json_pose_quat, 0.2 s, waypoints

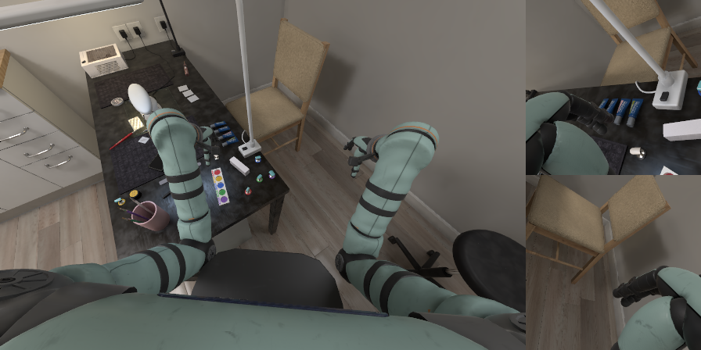R 446 -231 190, 0 0 -100, 100 0 0, 81, tips 13 -10 103, 18 89 104, 3 90 105. L 457 195 188, 0 0 -100, -100 0 0, 81, tips 13 10 103, 17 -89 104, 3 -85 105. Base. Head 4 53. Camera 121 5 620, 51 4 -86, 7 -100 -1
{"right": {"position": [0.446, -0.231, 0.190], "rotation": [0.001, -0.707, -0.707, 0.001], "gripper": 0.081, "thumb": [0.013, -0.010, 0.103], "index": [0.018, 0.089, 0.104], "middle": [0.003, 0.090, 0.105]}, "left": {"position": [0.457, 0.195, 0.188], "rotation": [0.001, 0.707, -0.707, -0.001], "gripper": 0.081, "thumb": [0.013, 0.010, 0.103], "index": [0.017, -0.089, 0.104], "middle": [0.003, -0.085, 0.105]}, "base": [0.000, 0.000, 0.000], "head": [0.073, 0.922]}

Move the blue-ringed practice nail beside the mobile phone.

{"right": {"rotation": [0.000, -0.707, -0.707, 0.000]}, "left": {"rotation": [0.000, 0.707, -0.707, 0.000], "gripper": 0.063, "index": [0.013, -0.089, 0.104], "middle": [0.004, -0.038, 0.073]}}
